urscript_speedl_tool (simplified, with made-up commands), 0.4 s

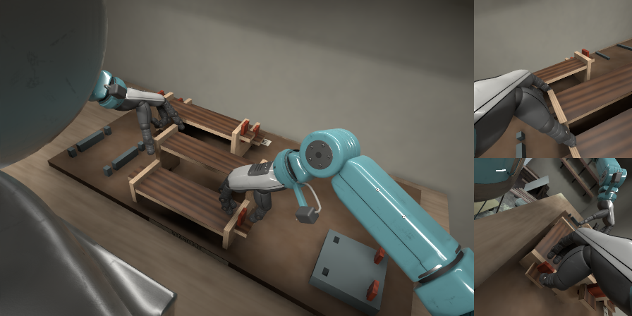R 46 451 364, -4 100 4, -92 -5 40, 32, tips 15 23 124, 22 70 125, 3 70 126. L -131 423 551, 41 88 -22, -47 0 -88, 66, tips 15 9 124, 15 -102 125, 6 -43 74. Camera 547, 5 65 76, 100 -8 0

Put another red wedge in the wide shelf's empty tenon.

right: speedl(in_tool([0.000, -0.002, -0.015, 0.00, 0.00, 0.00]), a=5)
right: rq_move(169)
right: set_thumb([0.000, 0.000, 0.000])
right: set_index([0.000, 0.000, 0.000])
right: set_middle([0.000, 0.000, 0.000])
left: speedl(in_tool([0.000, 0.000, 0.000, 0.00, 0.00, 0.00]), a=5)
left: rq_move(78)
left: set_thumb([0.000, 0.000, 0.000])
left: set_index([0.000, 0.000, 0.000])
left: set_middle([0.000, 0.000, 0.000])
